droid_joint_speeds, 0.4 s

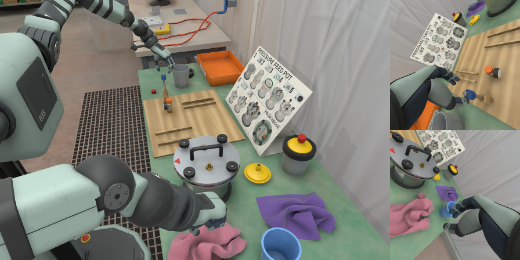R joints 151 70 27 118 42 -3 -71, 469 -311 259, 0 0 -100, 91 42 0, 22, tips 13 22 105, 20 56 105, 5 56 105, -8 34 56. L joints 162 65 -27 87 2 -32 -88, 427 530 184, -1 0 -100, -90 43 0, 41, tips 13 -13 104, 20 -65 106, 5 -66 105, -8 -34 56. Torso joints 811. Camera 427 -577 719, 9 77 -63, 99 -14 -3

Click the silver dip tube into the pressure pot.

[0.00, 0.00, 0.00, 0.00, 0.00, 0.00, 0.00, 0.73, 0.000, 0.000, 0.000, 0.000, 0.000, 0.000, 0.000, 0.000, 0.000, 0.000, 0.000, 0.000, -0.03, 0.01, 0.02, -0.02, 0.00, -0.02, 0.00, 0.49, 0.000, 0.000, 0.000, 0.000, 0.000, 0.000, 0.000, 0.000, 0.000, 0.000, 0.000, 0.000, -0.001]
